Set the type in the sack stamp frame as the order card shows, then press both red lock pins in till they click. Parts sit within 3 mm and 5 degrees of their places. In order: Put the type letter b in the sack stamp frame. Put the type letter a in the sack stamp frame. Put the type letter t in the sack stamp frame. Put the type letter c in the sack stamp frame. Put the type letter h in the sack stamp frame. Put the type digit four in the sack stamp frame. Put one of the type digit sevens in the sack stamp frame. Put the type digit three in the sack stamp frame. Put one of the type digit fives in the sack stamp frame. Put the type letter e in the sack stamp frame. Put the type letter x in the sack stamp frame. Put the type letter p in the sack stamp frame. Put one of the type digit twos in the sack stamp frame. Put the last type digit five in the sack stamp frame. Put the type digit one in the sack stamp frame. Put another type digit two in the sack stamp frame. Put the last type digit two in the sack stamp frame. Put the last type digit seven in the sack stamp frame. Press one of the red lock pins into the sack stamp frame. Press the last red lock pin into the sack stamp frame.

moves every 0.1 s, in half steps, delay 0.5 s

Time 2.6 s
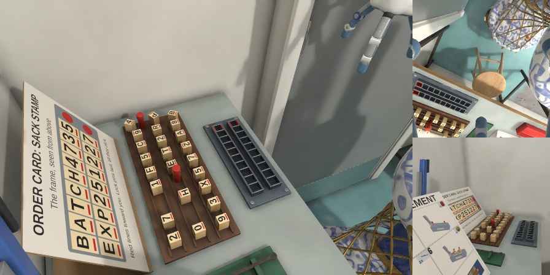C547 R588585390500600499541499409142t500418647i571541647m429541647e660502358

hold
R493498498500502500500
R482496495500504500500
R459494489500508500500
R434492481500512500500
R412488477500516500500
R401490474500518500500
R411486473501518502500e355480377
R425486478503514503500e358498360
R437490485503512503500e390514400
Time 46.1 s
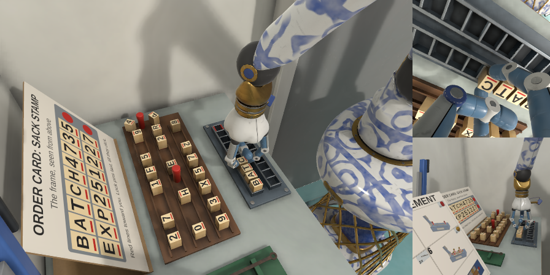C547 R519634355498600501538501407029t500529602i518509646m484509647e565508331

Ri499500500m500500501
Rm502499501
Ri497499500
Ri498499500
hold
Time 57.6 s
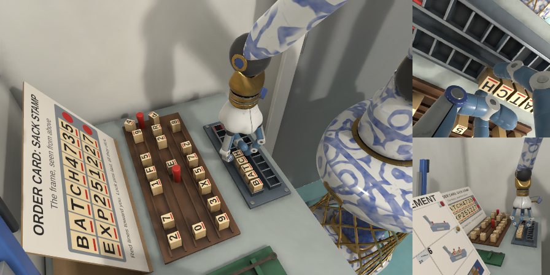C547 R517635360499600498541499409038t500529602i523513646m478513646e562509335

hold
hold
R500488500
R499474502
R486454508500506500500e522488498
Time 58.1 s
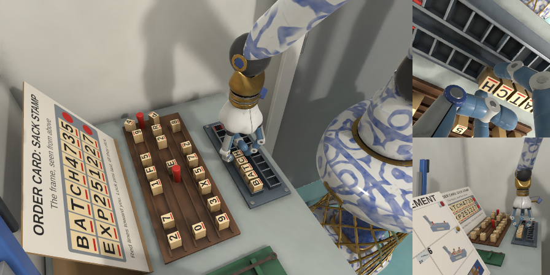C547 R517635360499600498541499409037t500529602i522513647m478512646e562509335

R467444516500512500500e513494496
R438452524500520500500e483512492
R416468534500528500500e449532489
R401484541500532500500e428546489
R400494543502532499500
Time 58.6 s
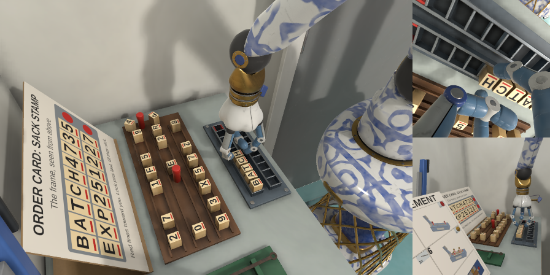C547 R516632360499600498541499409036t500529602i521513647m478512646e564508335

R402498542502532499500
R401500541500532500500
R400500543501534502500
R400502543501534502500e430570526
R401502541501532502500e433574534
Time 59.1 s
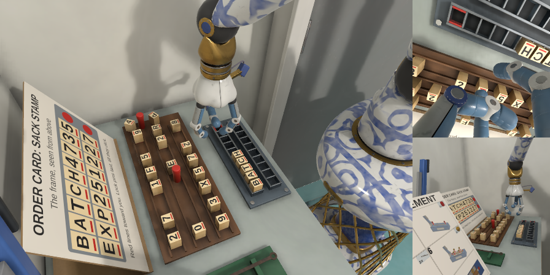C547 R499622367499600498522499402036t500529602i521513647m478512646e557512333

R401506541501532502500e438576547
R411514538501530504500e444574553
R424522532499526504500
R449524519499516502500
R474522511499508502500
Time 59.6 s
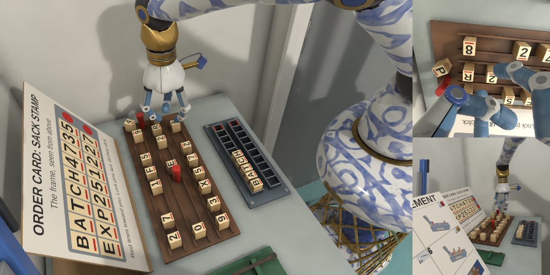C547 R473622378501600500492500400036t500529602i521513647m478512646e537529337

R489514505
hold
hold
hold
R496502495
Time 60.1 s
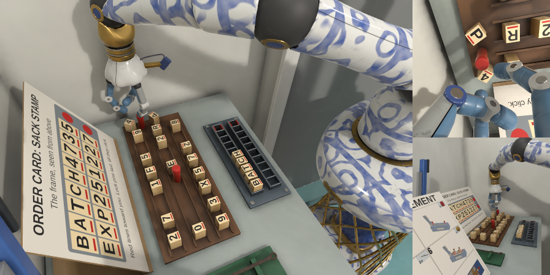C547 R452626386501600500469500405036t500529602i521513647m478512646e523548350

R491506492
R493510496
R498514499
R500520500
R500522500
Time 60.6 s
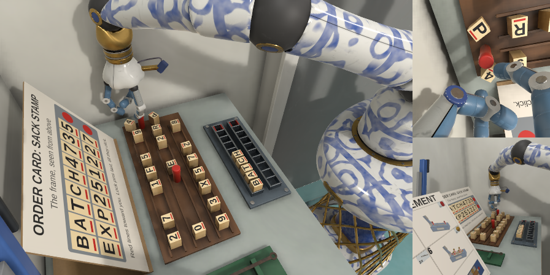C547 R451627387500600500468500405036t500529602i521513647m478512646e522550351

R501522502
R501518502
R500514500
R500510500
hold
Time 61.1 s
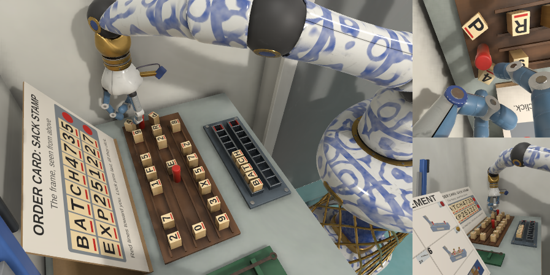C547 R450631385500600499468500405036t500529602i521513647m478512646e521552351

hold
hold
Ri495497500m505497500
hold
hold
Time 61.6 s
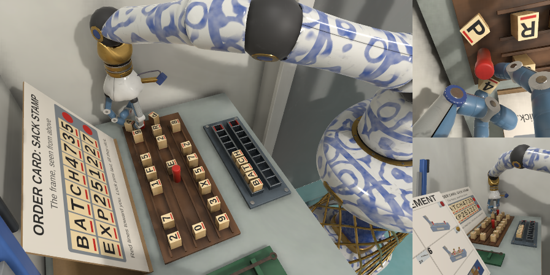C547 R450635386500600500468500405036t500529602i521513647m478512646e521554351

hold
Ri497498499m504499500
Ri496498499m505499500
Ri495498498m506499499
Ri494499498m507499498
Ri494499497m507499497
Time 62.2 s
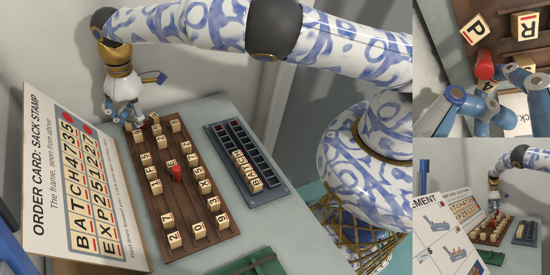C547 R450635386500600500468500405030t500529602i518510647m482510647e521554351

Ri493500497m507500496
hold
hold
R500486500
R500470500
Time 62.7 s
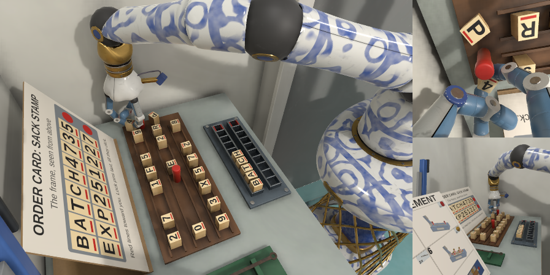C547 R450635386500600500468500405029t500529602i517509647m483509647e521554351

R500442500
R508424498502498499500e514466492
R540430489502488499500e531440462
R576454474500478500500e550418440
R598474466500472500500e563410436
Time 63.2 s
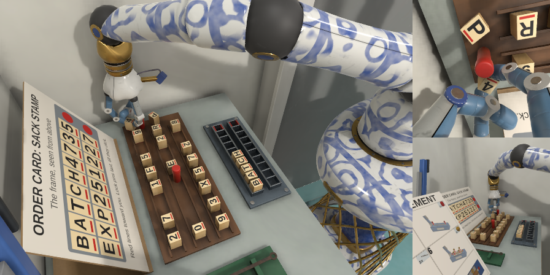C547 R450633386500600500468500405029t500529602i517509646m483510646e521553351

R607490466500468500500e569416443
R609498465500466500500
R610500463501466498500
R610502463501466498500
R608502463501468498500
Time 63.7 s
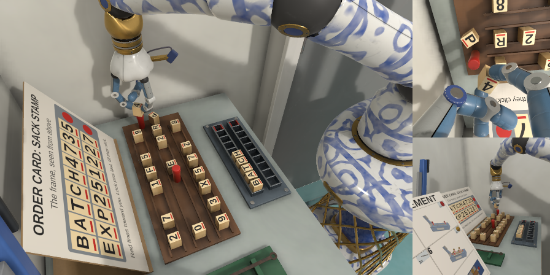C547 R460619382499600500478500402029t500529602i517509646m483510646e528540345

R609504465499468498500e582442495
R607508466499468498500e580448502
R596520466499470498500e567458508
R582528473499474498500
R555532482501482498500
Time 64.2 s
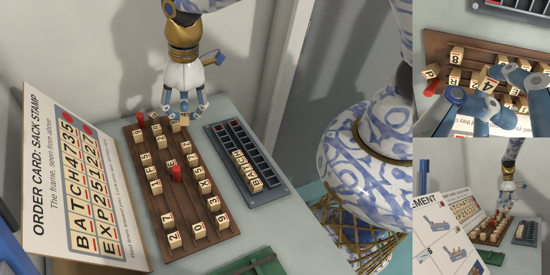C547 R488618373497600500508500400029t500529602i517509646m483510646e548519335

R526528490
R507516496499498498500
R502506499
hold
hold
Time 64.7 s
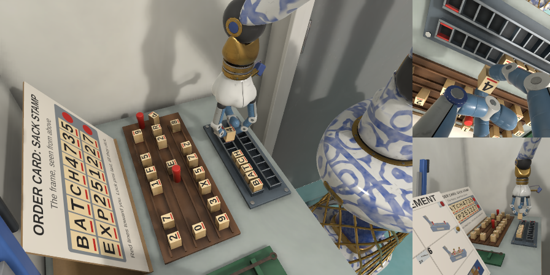C547 R513623366497600499533500406029t500529602i517509646m483510646e567506336

R498508501501500496500
R498520501502502493500
R498524499502502493500
R498522501
R501518502
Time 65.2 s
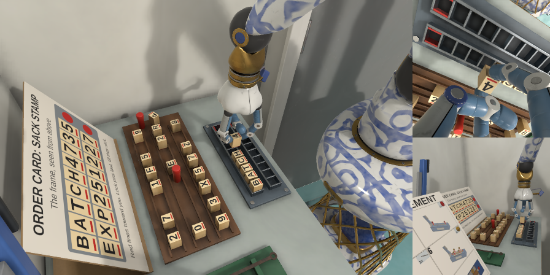C547 R515626365498600499535500406029t500529602i517509646m483510646e567506337

R500516500
R500514500
R500514500
R500514500
R500512500
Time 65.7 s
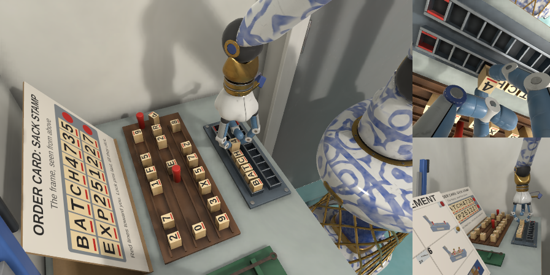C547 R515631365502600500534499406029t500529602i517509646m483510646e562509334

Re496504495
hold
hold
Ri504502500m494503500
R500500500i507504500m492505499
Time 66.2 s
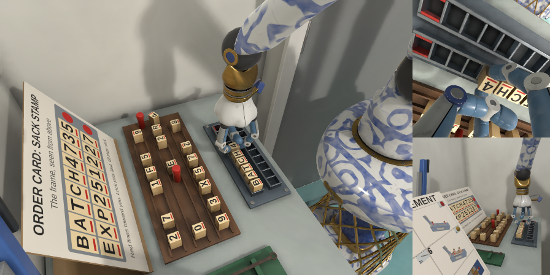C547 R515634365502600500534499406029t500529602i517509646m483510646e559511335

Ri509505500
Ri505503500m495503500
Ri499500500m500500501
Rm502498501
Rm503498501
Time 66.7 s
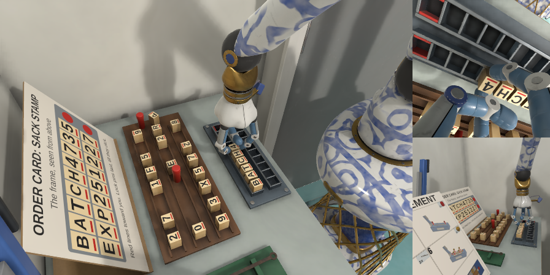C547 R515635365502600500534500406031t500529602i519510646m481511646e558511334

hold
hold
hold
R500488500
R498472499
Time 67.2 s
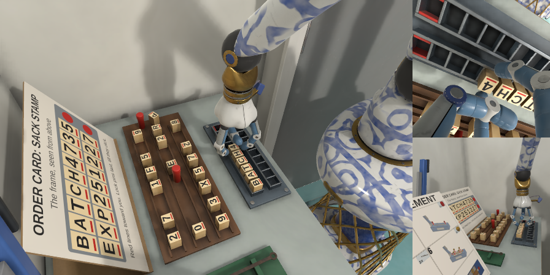C547 R515635365502600500534499406038t500529602i522513646m477513646e558511334

R486450496
R468436490500498500500
R437448483501496502500e499506484
R412472475501496502500e468530474
R404500471501496502500e447544474
R416516474
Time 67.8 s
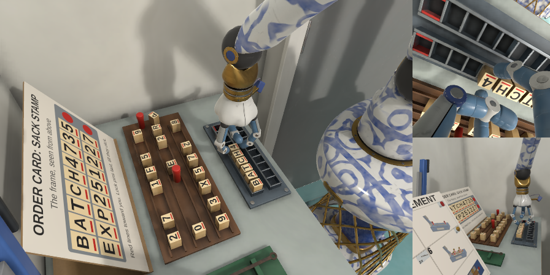C547 R515632365502600500534499406036t500529602i522512646m478512647e560510334

R443522483
R471524492
R491516496
hold
hold
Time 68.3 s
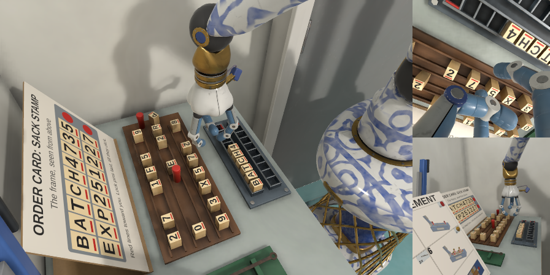C547 R498623360501600500537500407036t500529602i522512646m478512647e557513330

hold
R500510500
R499518498
R498524499
R500524500
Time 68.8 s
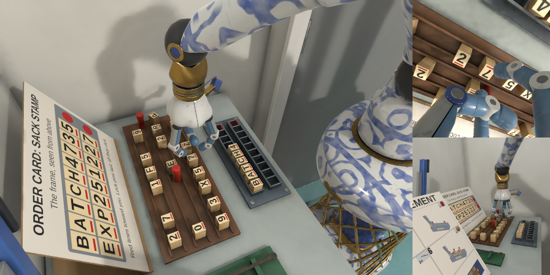C547 R490627357500600500537500407036t500529602i522512646m478512647e551519329

R501522502
R500518500
R500514500
R500510500
hold
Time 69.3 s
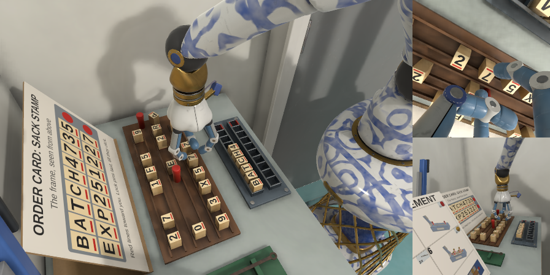C547 R490630357500600500537500407036t500529602i522512646m478512647e549520328

hold
hold
Ri495497500m505497500
hold
hold
